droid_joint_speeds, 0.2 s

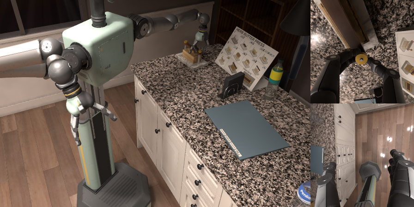R joints 40 114 -4 138 -75 26 -104, 379 -384 452, 43 8 -90, -38 -89 -26, 126, tips 0 -75 145, 23 74 147, 0 74 147, -23 74 147. L joints -3 69 81 20 -83 -78 -147, 156 856 140, 1 -1 -100, 80 60 0, 24, tips 0 20 145, 23 -13 145, 0 -22 147, -23 -78 145. Torso joints 920. Base. Camera 989 -878 1187, -45 63 -63, 81 58 1

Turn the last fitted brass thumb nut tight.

[0.00, 0.00, 0.01, 0.00, 0.00, 0.00, 0.01, 0.00, 0.000, 0.000, 0.000, 0.000, 0.000, 0.000, 0.000, 0.000, 0.000, 0.000, 0.000, 0.000, -0.02, -0.02, 0.01, 0.04, -0.03, 0.02, 0.05, 0.80, 0.000, 0.010, 0.003, 0.000, -0.005, 0.000, 0.000, -0.013, 0.003, 0.000, 0.000, 0.000, 0.000, 0.000, 0.000, 0.00]
